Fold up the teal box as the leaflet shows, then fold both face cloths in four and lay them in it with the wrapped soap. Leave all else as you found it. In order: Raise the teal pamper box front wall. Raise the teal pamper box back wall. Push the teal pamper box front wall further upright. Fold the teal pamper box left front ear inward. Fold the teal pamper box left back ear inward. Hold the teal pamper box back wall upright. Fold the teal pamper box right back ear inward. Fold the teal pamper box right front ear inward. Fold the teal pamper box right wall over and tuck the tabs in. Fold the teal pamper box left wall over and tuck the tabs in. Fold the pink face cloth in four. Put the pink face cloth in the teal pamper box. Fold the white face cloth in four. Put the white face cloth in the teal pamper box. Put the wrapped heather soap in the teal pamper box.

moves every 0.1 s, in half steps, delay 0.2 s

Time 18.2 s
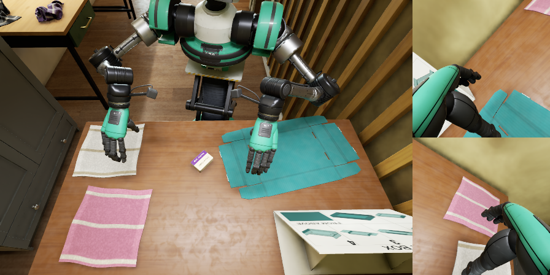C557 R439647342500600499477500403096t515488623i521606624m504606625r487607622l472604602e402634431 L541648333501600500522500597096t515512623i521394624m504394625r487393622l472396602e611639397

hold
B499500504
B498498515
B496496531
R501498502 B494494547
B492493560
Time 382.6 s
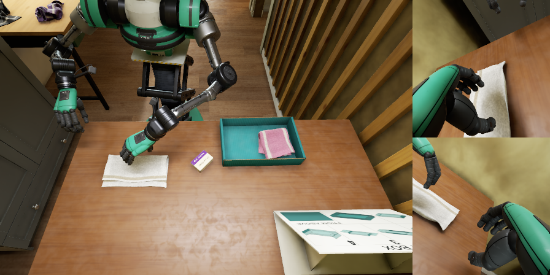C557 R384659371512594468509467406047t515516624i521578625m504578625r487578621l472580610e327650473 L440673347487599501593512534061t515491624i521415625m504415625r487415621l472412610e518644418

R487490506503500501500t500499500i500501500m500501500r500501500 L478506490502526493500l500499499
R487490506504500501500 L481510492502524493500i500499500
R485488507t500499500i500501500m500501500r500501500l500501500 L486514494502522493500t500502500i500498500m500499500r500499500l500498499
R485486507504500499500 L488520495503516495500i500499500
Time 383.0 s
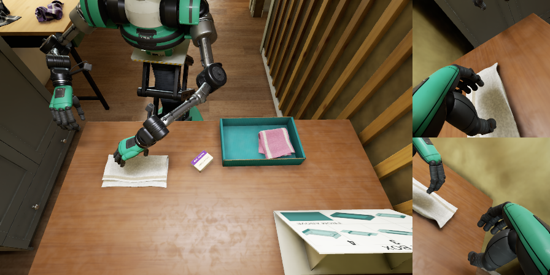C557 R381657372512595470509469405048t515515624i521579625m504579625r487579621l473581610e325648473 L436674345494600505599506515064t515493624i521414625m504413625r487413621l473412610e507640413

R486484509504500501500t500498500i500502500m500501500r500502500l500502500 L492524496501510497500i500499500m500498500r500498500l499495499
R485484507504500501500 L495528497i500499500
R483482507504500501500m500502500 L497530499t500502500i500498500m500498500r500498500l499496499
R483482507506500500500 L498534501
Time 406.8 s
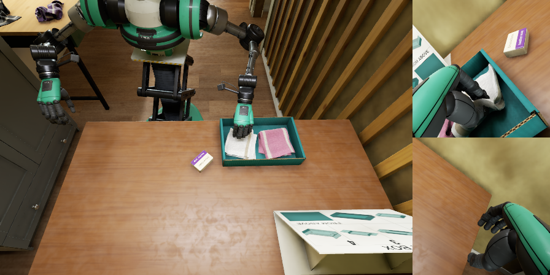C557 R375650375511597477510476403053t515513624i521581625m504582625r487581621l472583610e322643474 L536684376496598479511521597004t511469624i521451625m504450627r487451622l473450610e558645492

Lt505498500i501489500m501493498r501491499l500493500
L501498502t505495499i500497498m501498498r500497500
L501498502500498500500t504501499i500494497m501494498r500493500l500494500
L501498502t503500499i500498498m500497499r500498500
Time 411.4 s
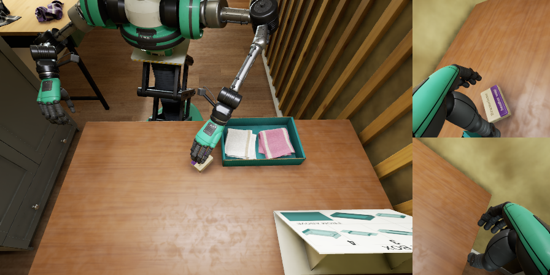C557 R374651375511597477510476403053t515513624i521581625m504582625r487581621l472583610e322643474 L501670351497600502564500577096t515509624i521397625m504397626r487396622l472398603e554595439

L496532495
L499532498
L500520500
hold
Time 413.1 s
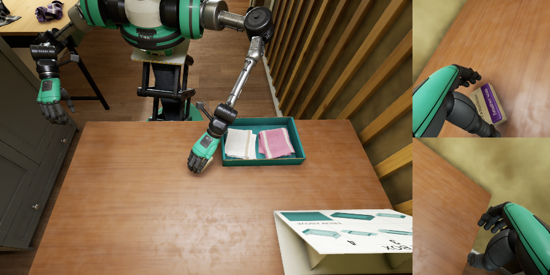C557 R374650375511597477510476403053t515513624i521581625m504582625r487581621l472583610e322643474 L499684349498600502567500574096t515511623i521396625m504395626r487395622l472396603e550599433

L502512499502498499500
L502512499e493496492
L501510497e494498494
L499510498e497502497
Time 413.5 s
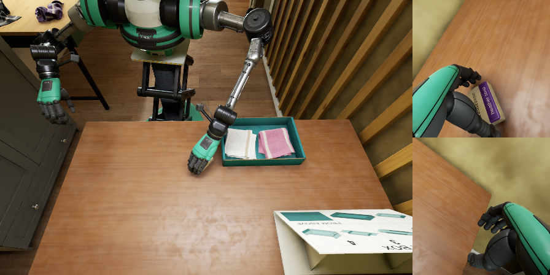C557 R375650375511597477510476403053t515513624i521581625m504582625r487581621l472583610e322643474 L499686348498600503566499575096t515511623i521396625m504395626r487395622l472396603e549600432

L500508500e496502495
hold
hold
hold
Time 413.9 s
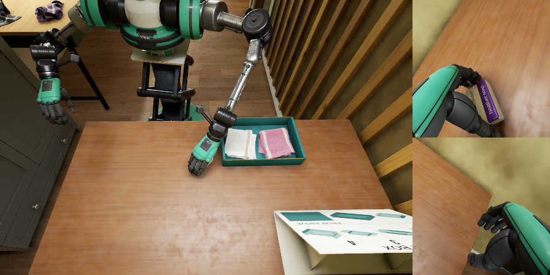C557 R375650375511597477510476403053t515513624i521581625m504582625r487581621l472583610e322643474 L499688348498600503566499575096t515511623i521396625m504395626r487395622l472396603e548600431

L500500500
Lt500493501i500507501m500503500r500503500l500503502
L501500497499500503500t500492501i500508501m500504500r500504500
L501498497499502503500t500493501m500504500r500504500l500503502
Lt500495500i500505500m500504500r500504500l500503502
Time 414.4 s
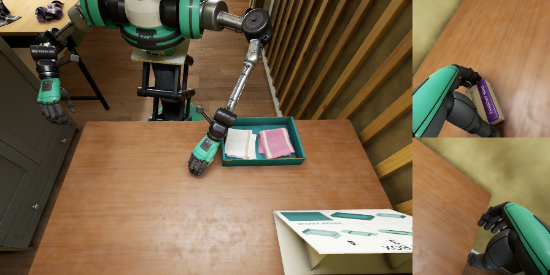C557 R374651375511597477510476403053t515513624i521581625m504582625r487581621l472583610e322643474 L499688348498600503566499575094t515507624i521400625m504397626r487397622l472398604e548600431

Lt500496500i500504500m500504500r500505500l500503502
Lt500496500i500504500m500504500l500504502
Lt500495500i500504500m500504500r500504500l500504502
Lt500501500i500499500m500504500r500505500l500505502
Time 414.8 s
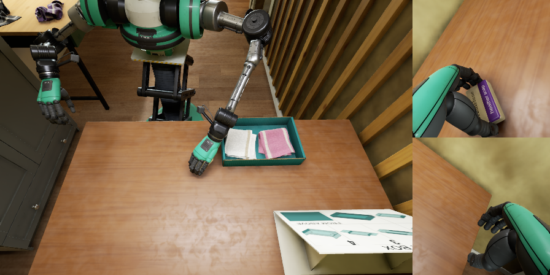C557 R375650375511597477510476403053t515513624i521581625m504582625r487581621l472583610e322643474 L499688348497600502567500574081t515501624i521407625m504402626r487402622l472402606e548601431

Li500499500m500504500
Lm500505500r500505500l500504501
Lm500505500r500505500l500506501
Lm500505500r500505500l500508501
Lt500497500i500501500m500500499r500499500l500500501
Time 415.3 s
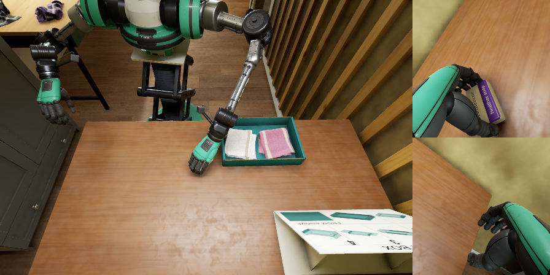C557 R374650375511597477510476403053t515513624i521581625m504582625r487581621l472583610e322643474 L499688348497600502567500574079t515502624i521407625m504408626r487409622l472410608e548601431

Lt500490501i500504501r501500500
Lt500484501i500507501m500501500r500501500
Lt500484501i500507500m500504500
Li500507500m500506500
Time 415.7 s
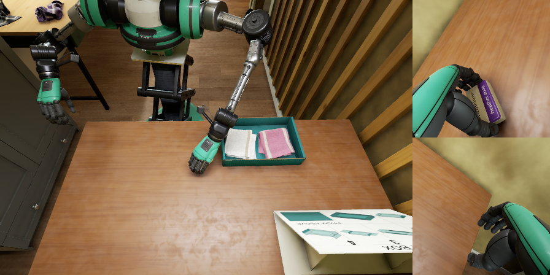C557 R375650375511597477510476403053t515513624i521581625m504582625r487581621l472583610e322643474 L499688348497600502567500574078t515501624i521408626m504408625r487409622l472411609e548601431

Li500507500
L498490501
L499478503t499486500
L501468502
L501464502499498498500
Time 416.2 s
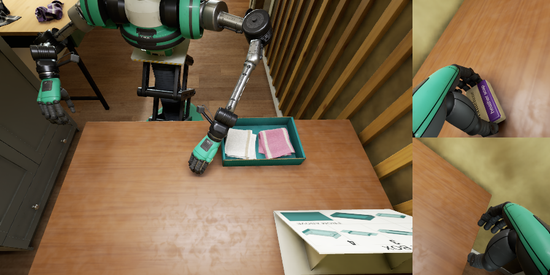C557 R375651375511597477510476403053t515513624i521581625m504582625r487581621l472583610e322643474 L499687348497600502567500574075t516499625i521409625m504409625r487409622l472411609e548601431

L503462501
L503458503
L508456506500496500500
L511452507500492500500
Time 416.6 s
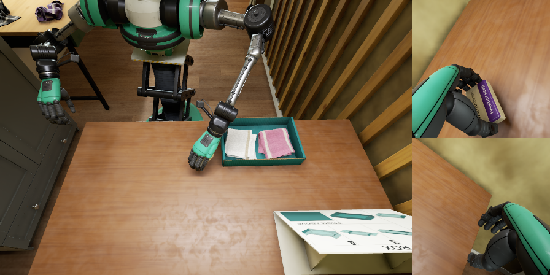C557 R374650375511597477510476403053t515513624i521581625m504582625r487581621l472583610e322643474 L499680348498600502566500575075t515499624i521409625m504409625r487409622l472411609e549597433

L518452511500490500500
L528458514502490499500
L540468519502486499500
L549476522500480500500
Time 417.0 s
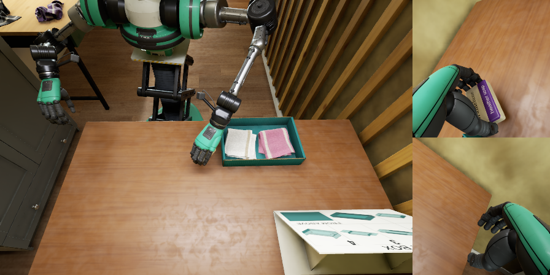C557 R374651375512597477510476403053t515513624i521581625m504582625r487581621l472583610e322643474 L502671350497600502562500579075t515499624i521409625m504409625r487409622l472411609e552594437

L555486527500476500500e532506553
L560492529500476500500e532516555
L562496531502476499500
L563496532502476499500
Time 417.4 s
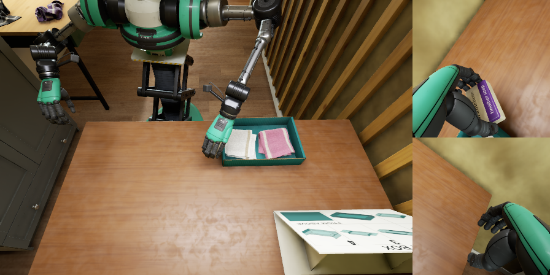C557 R375651375512597477510476403053t515513624i521581625m504582625r487581621l472583610e322643474 L512667355497600501550500586075t515499624i521409625m504409625r487409622l472411609e558594447

L560500531499478498500
L553502527499480498500
L546508525500482500500
L543516524502482499500
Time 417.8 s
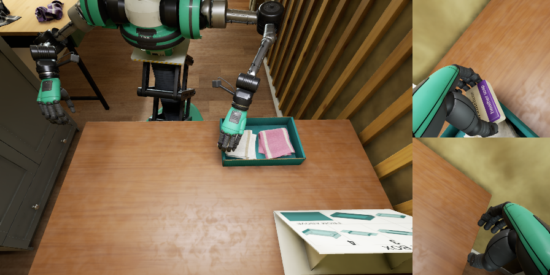C557 R375651375512597477510476403053t515513624i521581625m504582625r487581621l472583610e322643474 L524667361497600500536501593075t515499624i521409625m504409625r487409622l472411609e565606460

L539524523501484497500
L531526517501486497500
L523528514502488499500
L518528511t498486501r501503500
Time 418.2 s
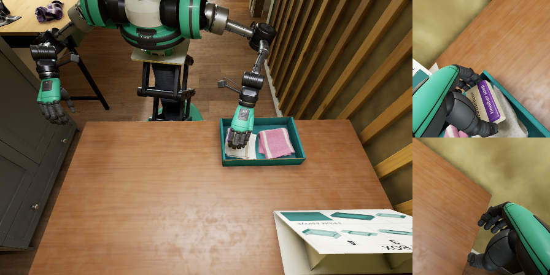C557 R374651375511597477510476403053t515513624i521581625m504582625r487581621l472583610e322643474 L532670365496600500524501597075t515499624i521409625m504409625r487409622l472411609e564630468

L511528507
L506526505499500498500
L501520502
hold
